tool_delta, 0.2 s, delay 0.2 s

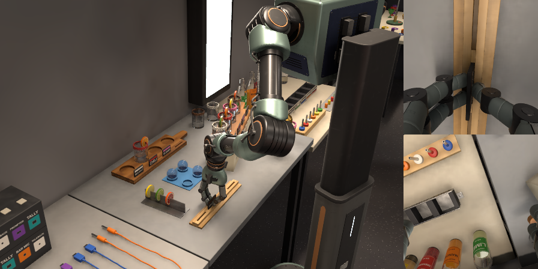R 358 727 1911, 0 100 0, -79 0 -61, 126, tips 0 -75 146, 12 74 147, -12 74 147. L 37 934 1217, -6 100 4, 85 8 -53, 0, tips 0 8 146, 12 -9 146, -12 -9 147. Base. Camera 970, 0 48 88, 100 0 0

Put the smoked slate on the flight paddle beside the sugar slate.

R518509512500500502482t500512500i500488500m500488500 L501497482500500500499t500493497i500504498m500505498 B500500500
